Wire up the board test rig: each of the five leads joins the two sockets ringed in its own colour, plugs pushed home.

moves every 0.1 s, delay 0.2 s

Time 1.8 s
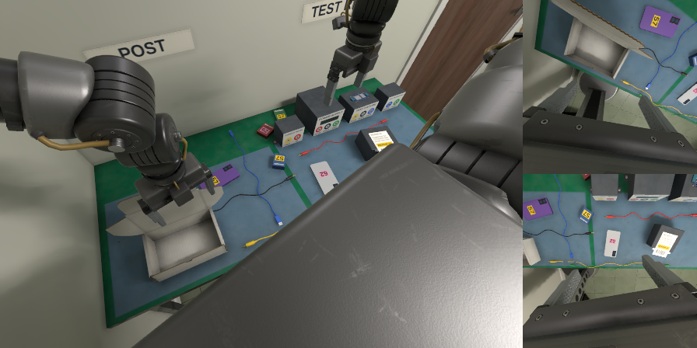C557 R553605382500600500579500562110e599513347 L458622309500600500579500562110e413519282

hold
B500500498
B500500493
B500500485
B500500477
R502500500 B500500470
B500500464
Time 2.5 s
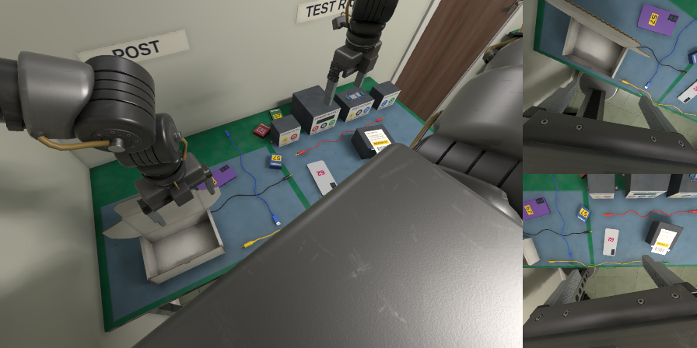C557 R553605382500600500579500562110e599512347 L458622309500600500579500562110e413519282

R501500499 B500500456
R501500499 B500500450
B500500445
L501500500 B500500440
B500500433
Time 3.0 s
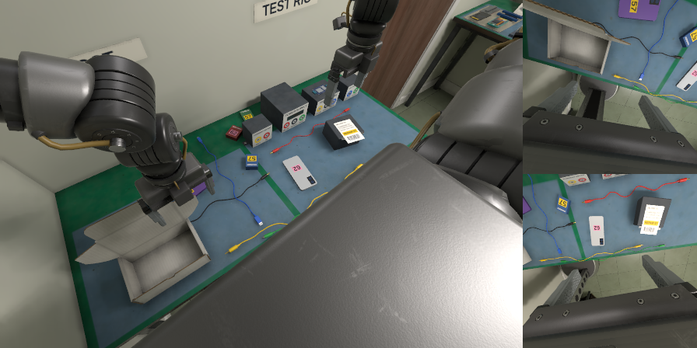C557 R554605382500600500579500562110e599513347 L458622309500600500579500562110e413519282

B500500429
L501499499 B500500426
R501499499 L501499499 B500500422
B500500419
B500500417
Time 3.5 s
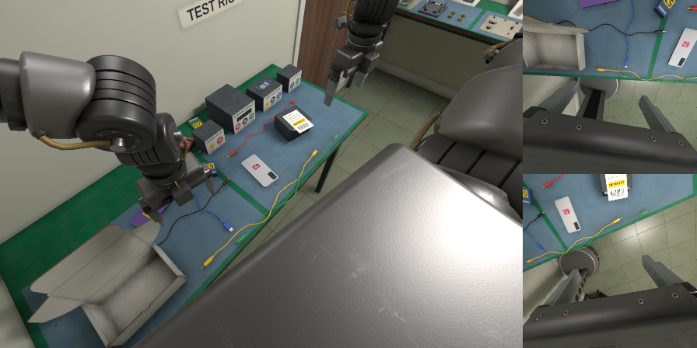C557 R554605382500600500579500562110e599513347 L458622309500600500579500562110e413519282

B500500415
B500500414
B500500414
B500500414
B500500417
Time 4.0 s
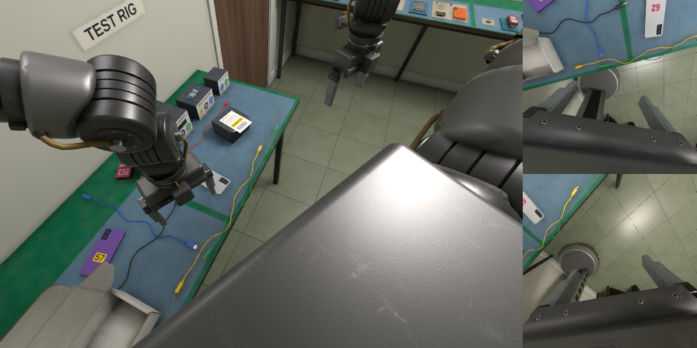C557 R554605382500600500579500562110e599513347 L459622309500600500579500562110e413519282

B500500418
B500500421
B500500422
B500500427
B500500431
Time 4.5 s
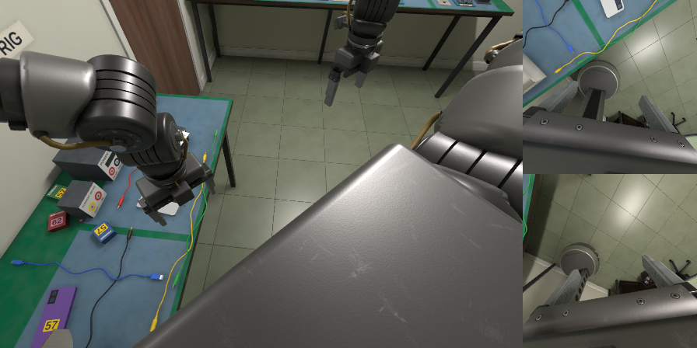C557 R554605382500600500579500562110e599513347 L459621309500600500579500562110e413519282

B500500436
B500500441
B500500447
B500500453
R498500500 B500500459
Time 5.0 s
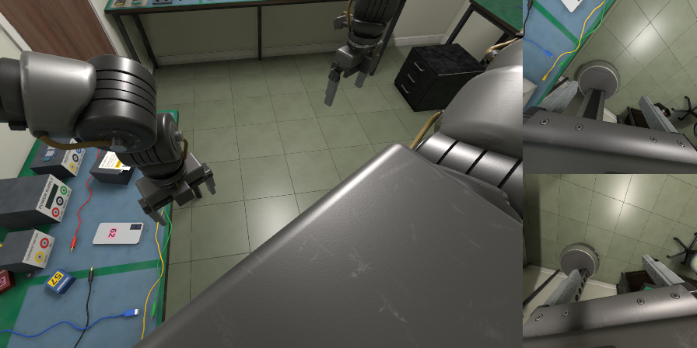C557 R554605382500600500579500562110e599513347 L458621309500600500579500562110e413519282

B500500466
L498500499 B500500473
B500500481
B500500488
R498499499
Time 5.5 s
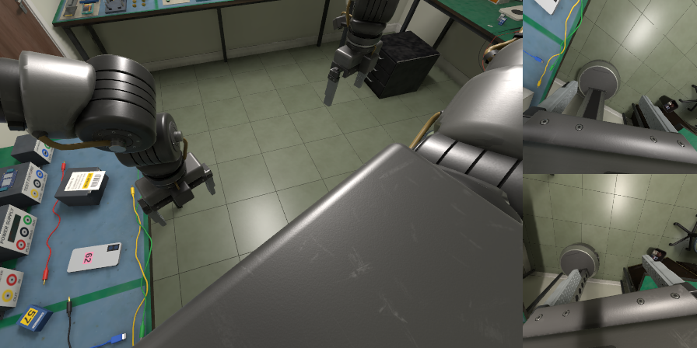C557 R554605382500600500579500562110e598513347 L458621309500600500579500562110e412519281

hold
hold
R499500500
hold
hold
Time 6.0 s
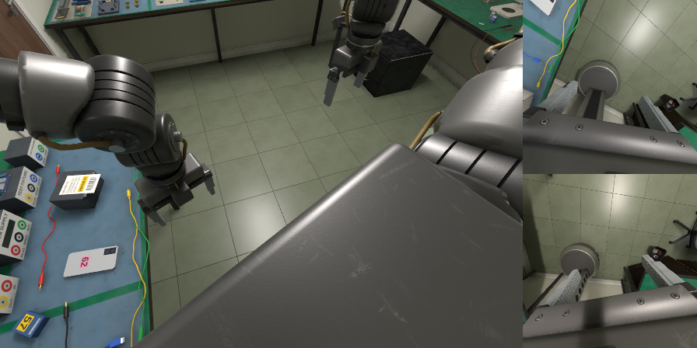C557 R553605382500600500579500562110e599513347 L458622309500600500579500562110e413519282

hold
B503500500
B510500501
B521500502
B533500504
B544500505
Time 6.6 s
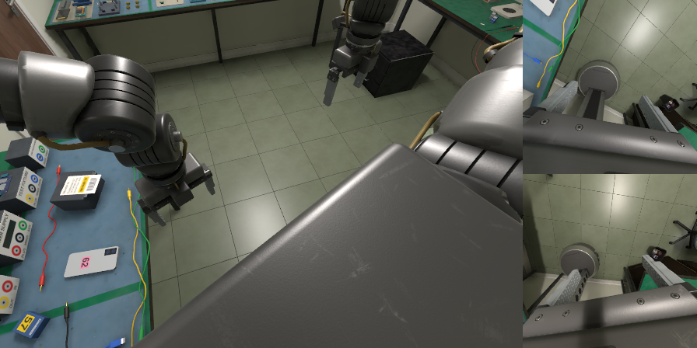C556 R553605383500600501579500562110e597513350 L458621309500600500579500562110e411519284

B553500506
B559500507
B563501508
B567501508
B567500506
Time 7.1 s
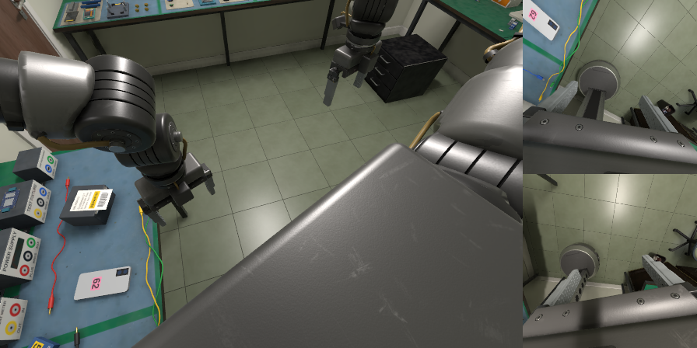C557 R553605382500600500579500562110e596512350 L458622309500600500579500562110e410519284

B566500505
B561500507
B556501507
B550500506
B540500504
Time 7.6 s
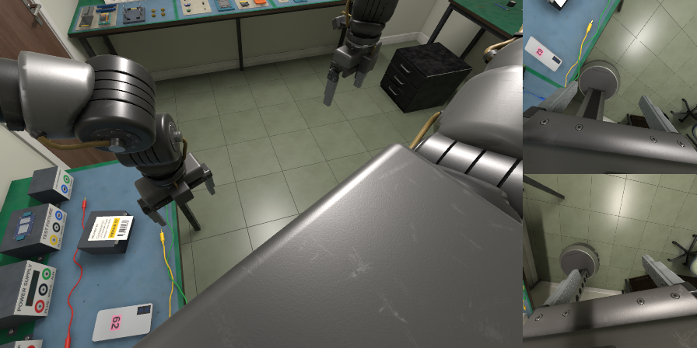C557 R553605382500600500579500562110e597512349 L458622308500600500579500562110e411519283

B529500503
B518500503
hold
B501500504
B499500511
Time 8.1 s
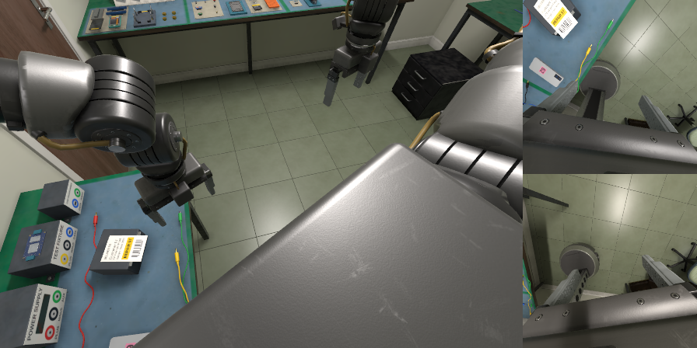C557 R553605382500600500579500562110e599512346 L459622308500600500579500562110e414519281

B499500520
R497500501 B500500528
L497501501 B500500536
R497500501 B500500543
L499500499 B500500549
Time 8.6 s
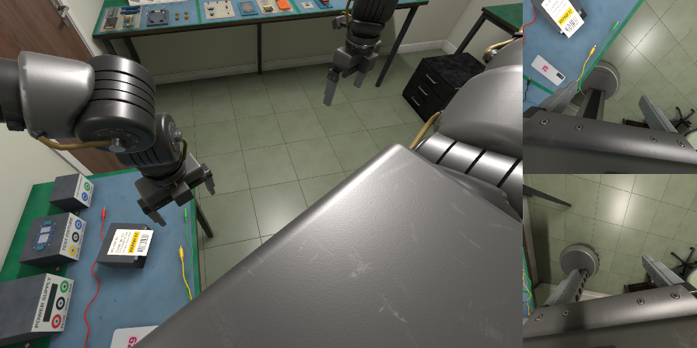C557 R553605382500600500579500562110e596512349 L458621309500600500579500562110e412519280

B500500555
R499499499 B500500561
B500500567
L498500500 B500500572
B500500575
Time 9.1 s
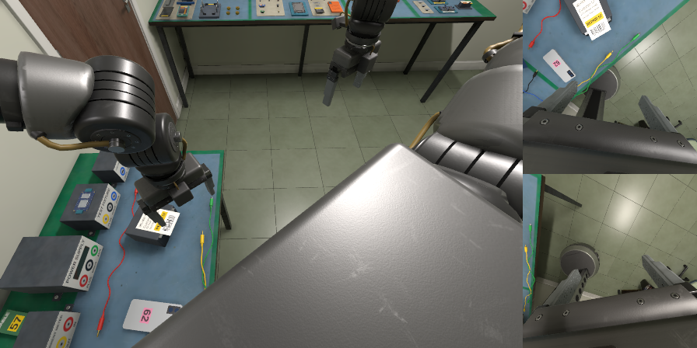C556 R553605383500600500579500562110e594512350 L458621309500600500579500562110e411519279

R499499499 B500500579
B500500581
B500500584
B500500585
B500500586
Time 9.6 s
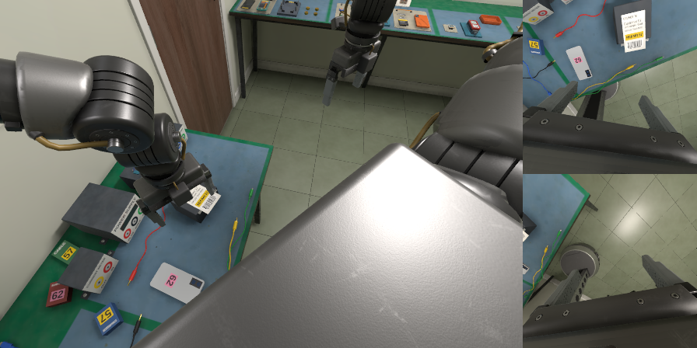C557 R553605383500600500579500562110e598512348 L458622308500600500579500562110e412519282

B500500583
B500500583
B500500581
B500500578
B500500575
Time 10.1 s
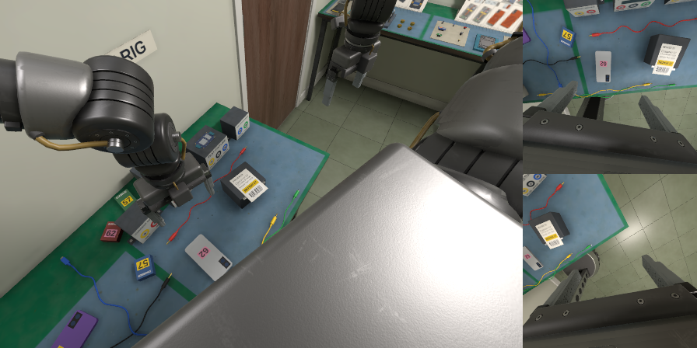C557 R553605383500600500579500562110e594512350 L458622308500600500579500562110e411519278

B500500570
B500500566
B500500560
B500500554
R501500499 B500500547
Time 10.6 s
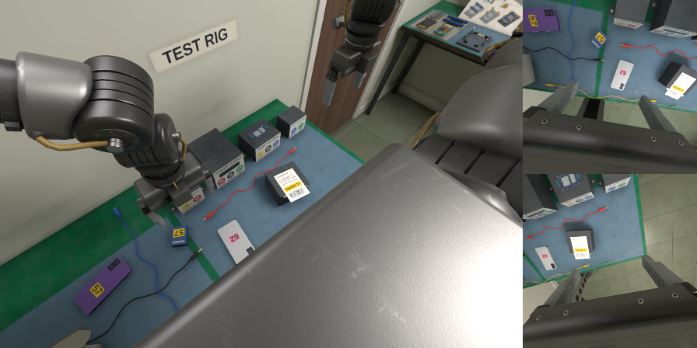C557 R553605383500600500579500562110e595512349 L458622308500600500579500562110e411519279

B500500541
L501500500 B500500533
B500500526
R502500500 B500500517
R503500499 L502499500 B500500510
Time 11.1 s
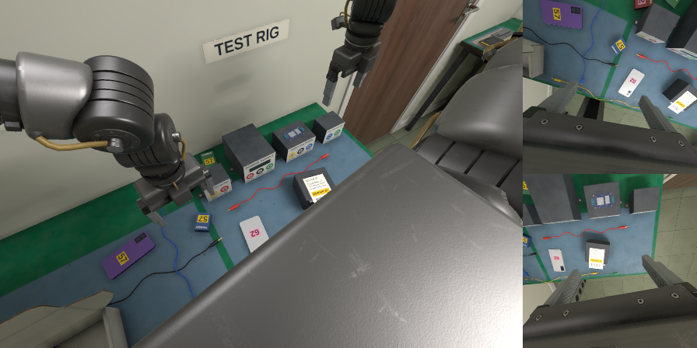C557 R553605382500600500579500562110e597512348 L458622308500600500579500562110e412519281

R502500499
hold
L500500500
hold
hold
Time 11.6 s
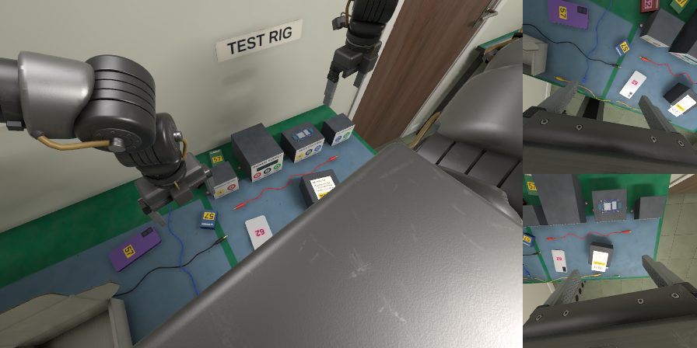C557 R553605382500600500579500562110e598513347 L458621309500600500579500562110e413519282

hold
hold
hold
R501500500
R503502499500501501500
R506505499
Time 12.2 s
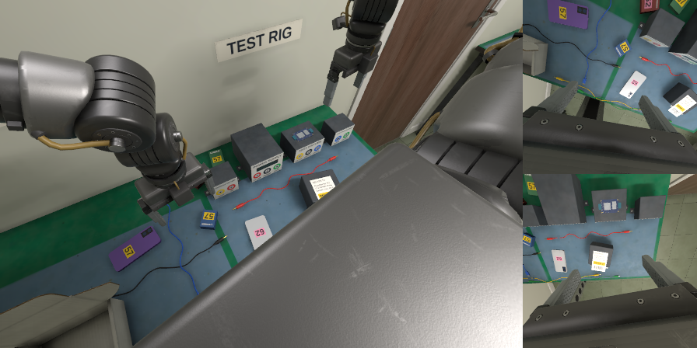C557 R553605382500600500579500562110e599513347 L458621309500600500579500562110e413519282

R510508498499502502500
R513511497499503503500e515512494
R515516495499503503500e517515493
R515521493498503504500e519521493
R512525491497503505500
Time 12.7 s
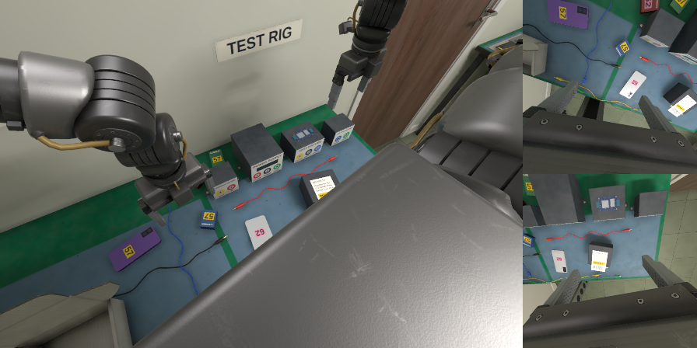C557 R559610381496600499581504558110e605518345 L458621309500600500579500562110e413519282

R509530488497502506500
R505535485496501506500
R498540482495500507500e515542497
R490543480495498508500e512549498
R480545477495496508500e507552501
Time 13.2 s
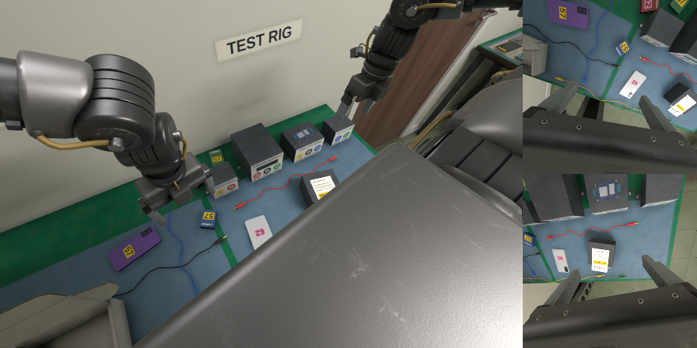C557 R562627374485598492582517555110e615536342 L458621309500600500579500562110e413519282

R471545475495493508500
R461545472494491509500e491556508
R452543471495488509500e483553512
R444537471496485508500e474549516
R440532469497482507500e465545520
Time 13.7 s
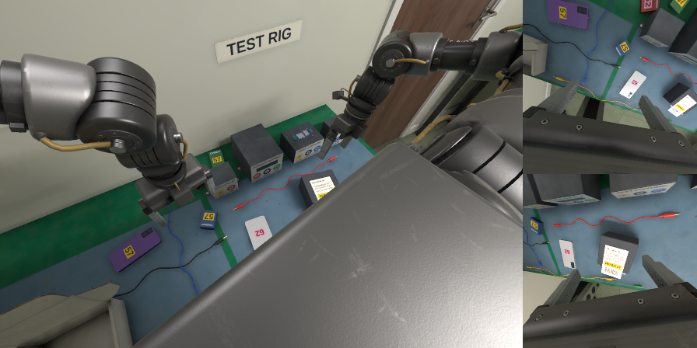C557 R546651361471594479569535563110e613565345 L458622309500600500579500562110e413519282

R438528468498480507500e458540522
R439521470501478506500e453531523
R440515471503477505500e447524524
R445511474504476504500e443515524
R450507477506475503500e441508523
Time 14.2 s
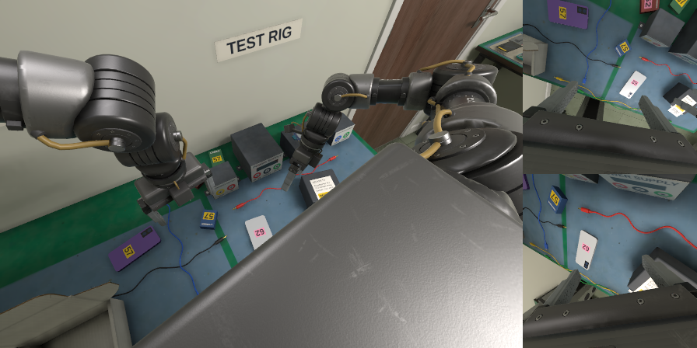C557 R517664347470590468541542581110e590584356 L458621309500600500579500562110e413519282

R456504481508474502500e439499522
R463502486510475500500e440491520
R469500493511476499500e442485517
R475498498511477499500e446481513
R480497503512479498500e451477510
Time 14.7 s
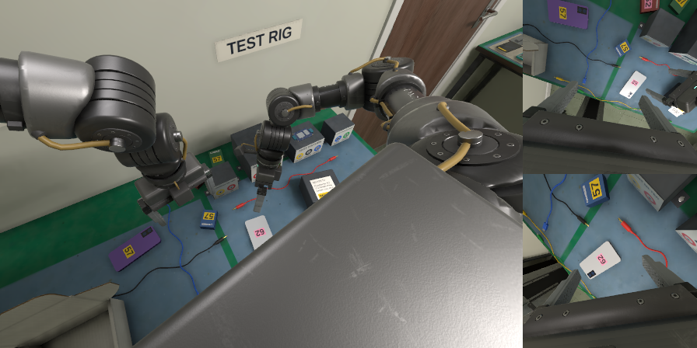C557 R493667337483594469498531595110e559583367 L458622309500600500579500562110e413519282

R484496507512481498500e455476507
R488495510512483497500e459477504
R491494512512485497500e464476502
R493494513511488497500e471478501
R494495512509490498500e477481500
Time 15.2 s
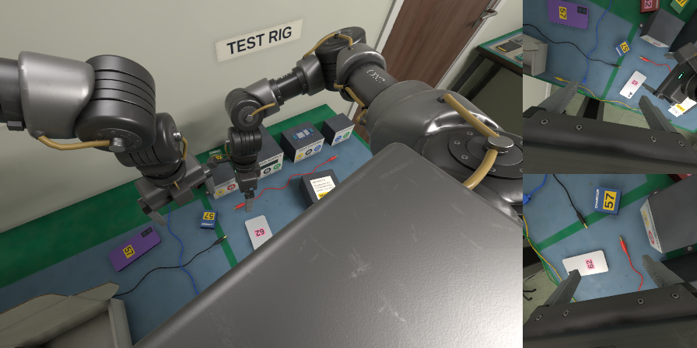C557 R484665340495599486464511593110e536570371 L458621309500600500579500562110e413519282

R496495510507492498500e482486499
R497496508505494498500e486488499
R499498505503497499500e491492499
Re497495500
hold
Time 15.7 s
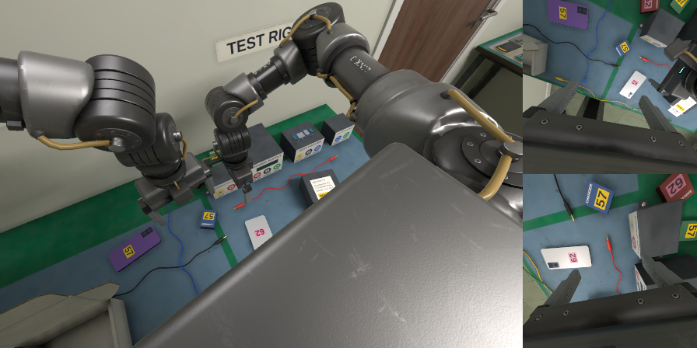C557 R481663346500600499450500587110e527563371 L458621309500600500579500562110e413519282

hold
R499512500499499503461
R498525499498499506460
R498537499498500510460
R498541499497500512460
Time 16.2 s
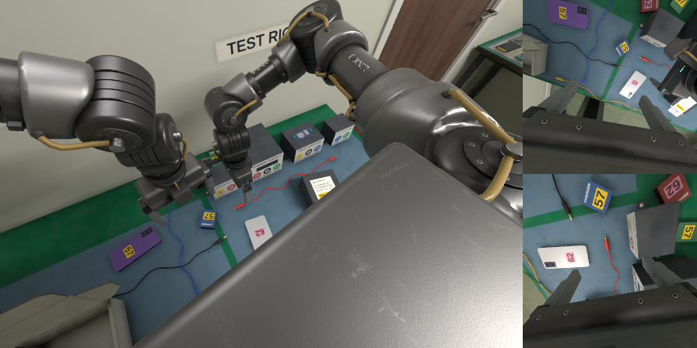C556 R481666346497600499449499586109e530567371 L458622309500600500579500562110e413519282

R499536500498501510460
R499526500499501506461
R499514500
hold
hold
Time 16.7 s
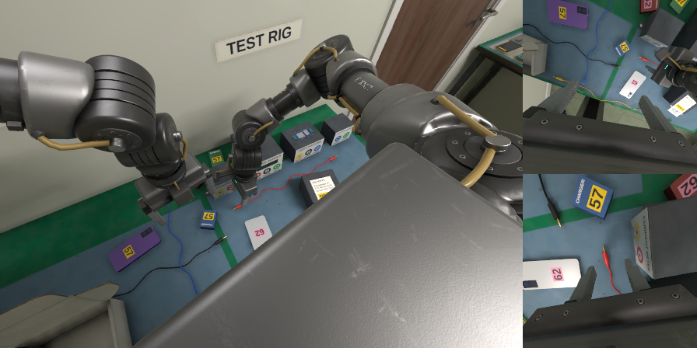C557 R480683346483598496451495587037e538580369 L458621309500600500579500562110e412519281

hold
hold
R501505497500500500495
R500512494500501500489
R500518494
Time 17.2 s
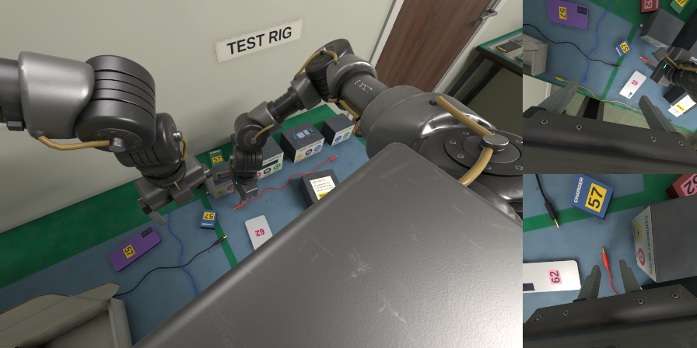C557 R480684346482598496451495587034e539580369 L458621309500600500579500562110e413519282

R500519496
R501517498
R500512499e496505498
R500506500
hold
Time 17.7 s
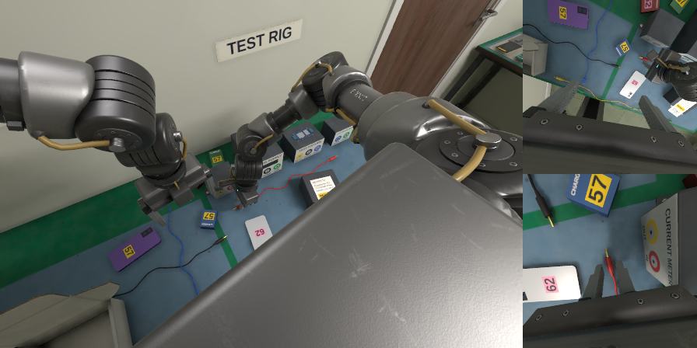C557 R480693344483598496451495587023e537586367 L458621309500600500579500562110e413519282

hold
hold
hold
R500501500
R500502500
R500503499
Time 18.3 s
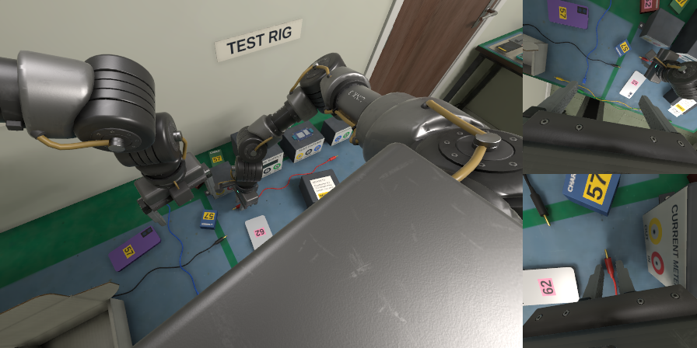C557 R480693344482598496451495587023e537586367 L458621309500600500579500562110e413519282

hold
R500502500
R500502500
R500502500
R500502500
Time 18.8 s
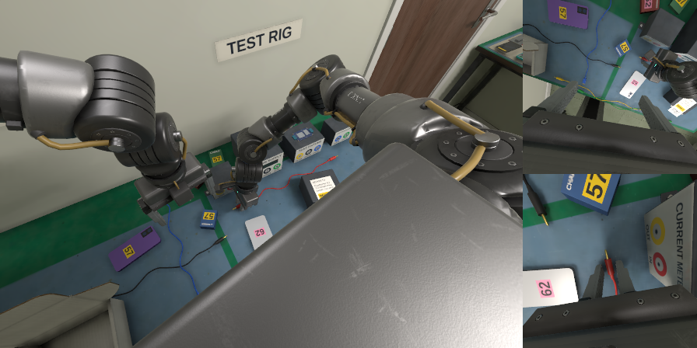C557 R480695344482598496451495587023e537587366 L458621309500600500579500562110e413519282

R500500500
hold
hold
hold
hold
hold
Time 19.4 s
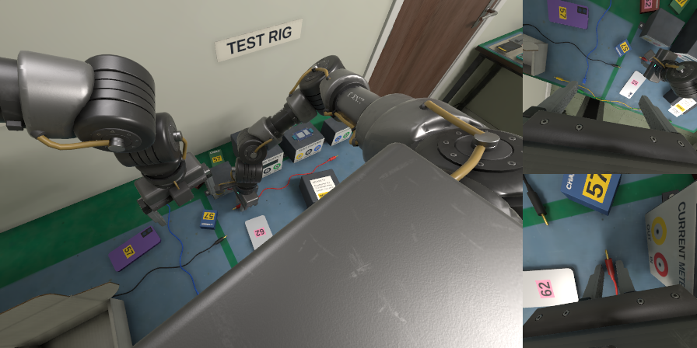C557 R480695344482598496451495587023e537587366 L458621309500600500579500562110e413519282

R500500500500500500477
hold
hold
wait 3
R500485500
R500469500500501500500
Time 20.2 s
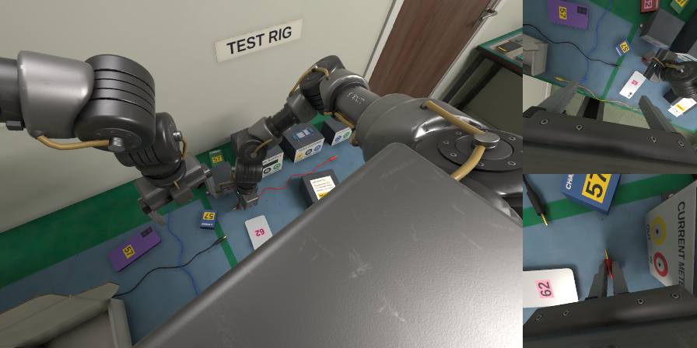C557 R480695344482598496451495587011e537587366 L458621309500600500579500562110e413519282

R499457501500508499500
R500453500500515498500e500471509
R504461501501519497500
R509472503500520498500
R516483505499525498500
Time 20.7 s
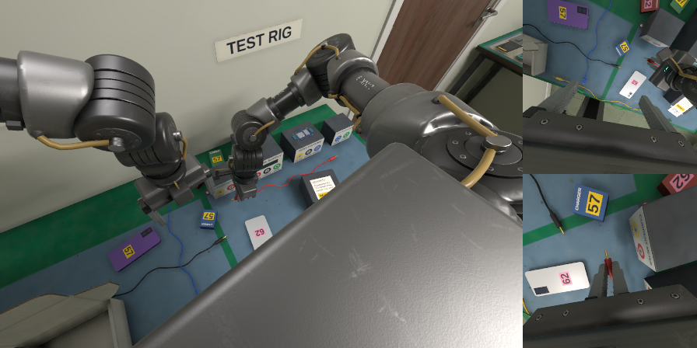C557 R481675344484599500468495595011e538575370 L458621309500600500579500562110e413519282

R524489507499531499500
R531494508500538499500
R534498508500542500500e526498501
R533501508500543501500e526499500
R530503508500540501500e524501499
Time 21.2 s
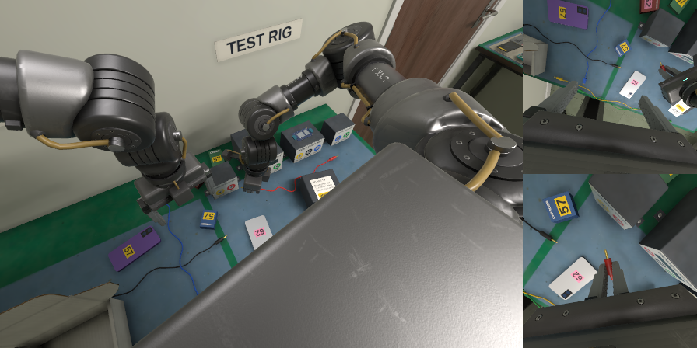C557 R494669348488599508527496596011e549572371 L458621309500600500579500562110e413519281

R524507507499533501500e520504498
R517510505500526501500
R510516503500523502500
R503521503500523502500
R497530508500519502500
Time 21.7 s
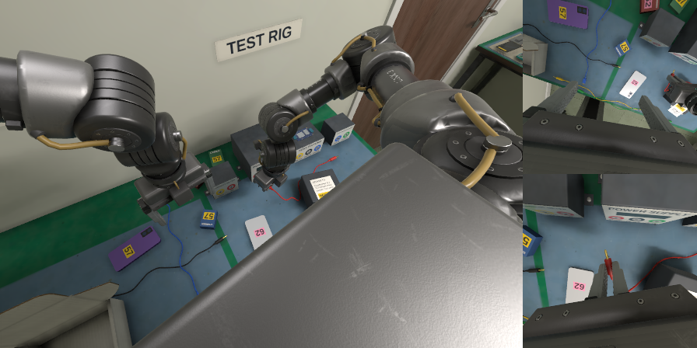C557 R506675351491599514579498562011e558575370 L458621309500600500579500562110e413519282

R492534515500513502500
R489526519500507501500e492512497
R489513520e491503500
R492504513
hold
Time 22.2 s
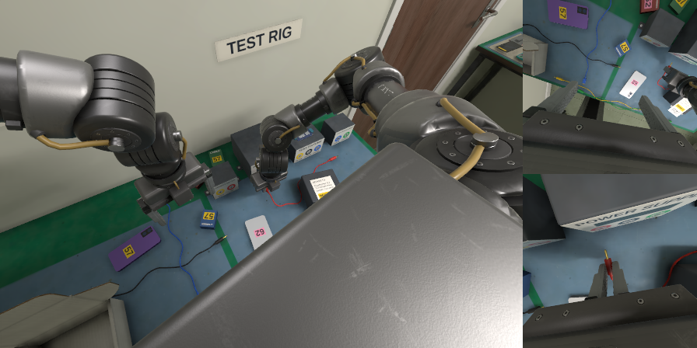C557 R502687359492599515588500547011e555583368 L458621309500600500579500562110e413519281

hold
hold
hold
hold
R500499501
R500499503
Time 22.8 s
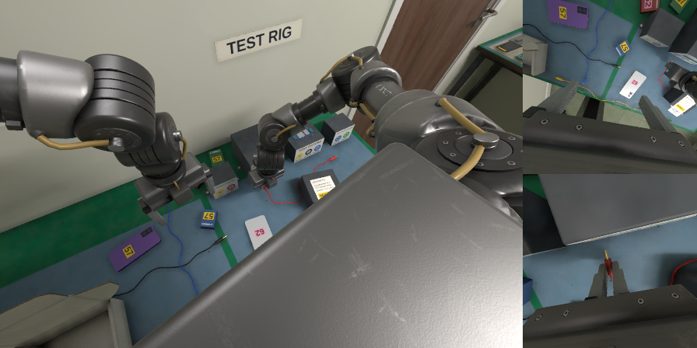C557 R501687360492599515588500548011e554583368 L458621309500600500579500562110e413519282

R500499505
R498499505
R497500505
R497500505
R497500505
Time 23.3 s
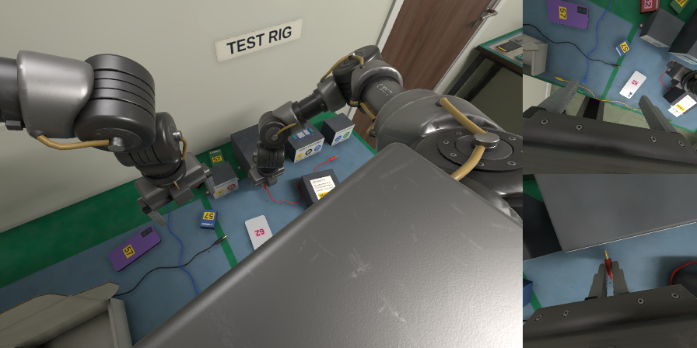C557 R500687362492599515588500548011e554582368 L458621309500600500579500562110e413519282

R497499505
R498499504
R498500504
R497500505
R497500506
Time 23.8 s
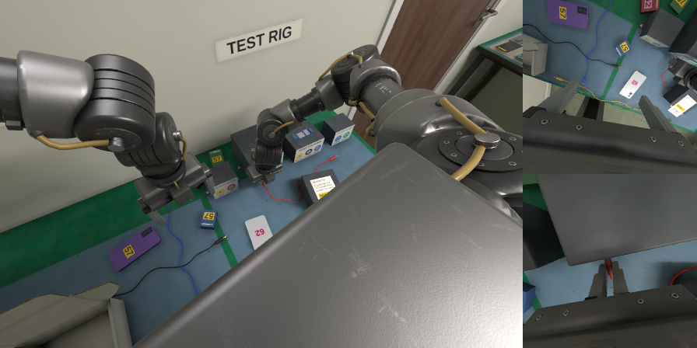C557 R499687364492599515588500548011e553582368 L458621309500600500579500562110e413519282

R497499506
R497499506
R497499507
R497499507
R496499508
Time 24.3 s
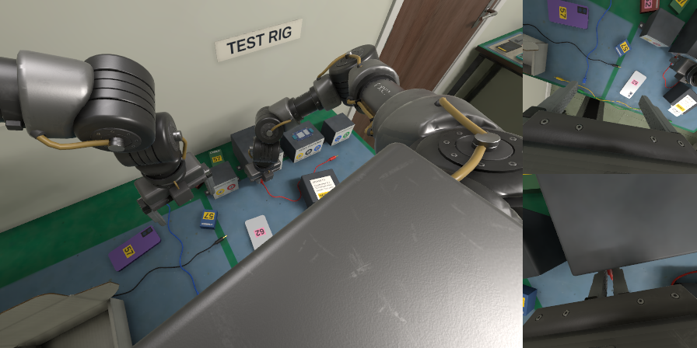C557 R498687366492599514588500548011e552582369 L458621309500600500579500562110e413519282

R496499509
R495499511
R494499512
R495499512
R494499513
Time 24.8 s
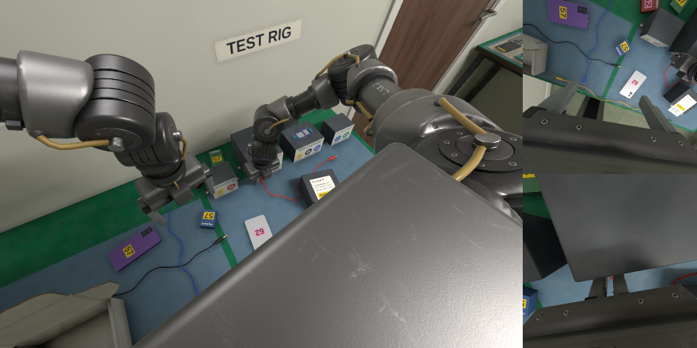C556 R497687368493599513588500548011e551582369 L458621309500600500579500562110e413519282

R493499515
R499501501500500500500
hold
hold
R499501501
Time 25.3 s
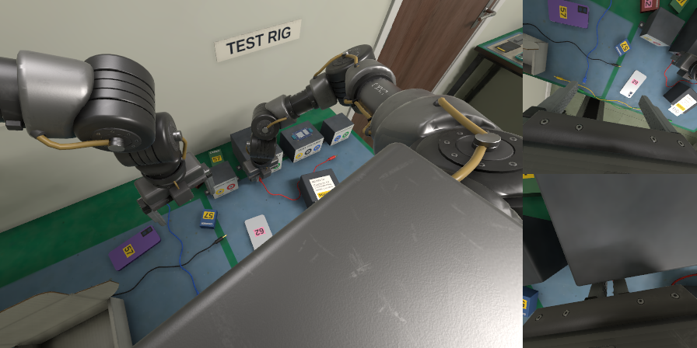C556 R497687368493599512588500548011e551582369 L458621309500600500579500562110e413519282

hold
hold
R500501500
R501501498
hold
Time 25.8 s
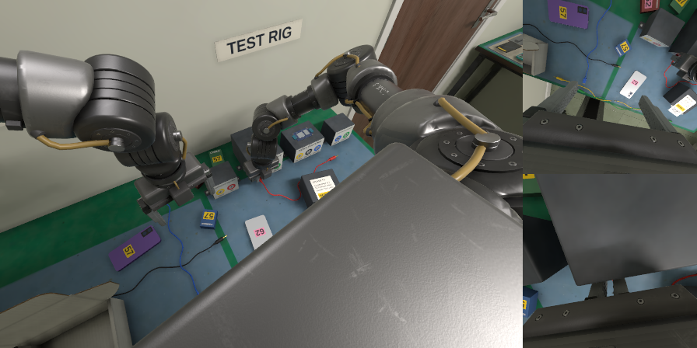C556 R497687368493599513588500548011e551582369 L458621309500600500579500562110e413519282

hold
hold
R501501498499500500512
hold
hold
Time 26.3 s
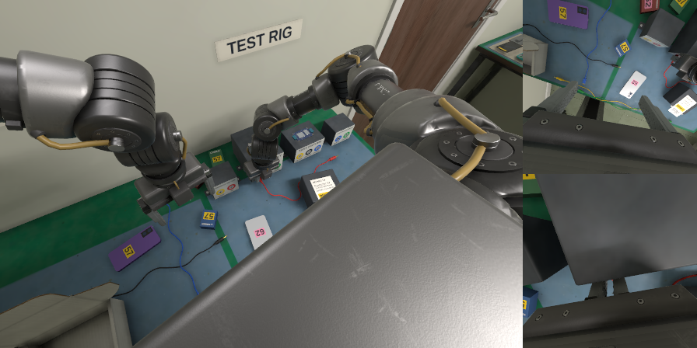C557 R497687368493599513588500548011e552582368 L458621309500600500579500562110e413519282

hold
hold
hold
R501492498
R504477495
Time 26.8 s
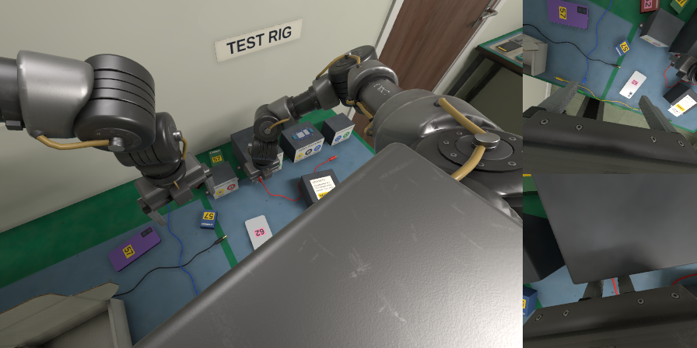C557 R497688367493599512588501548023e552582368 L458621309500600500579500562110e413519282

R508466494501493499500
R513463496502481497500e513473506
R517466500502470496500e515471505
R519471504502463495500
R521478507503459494500
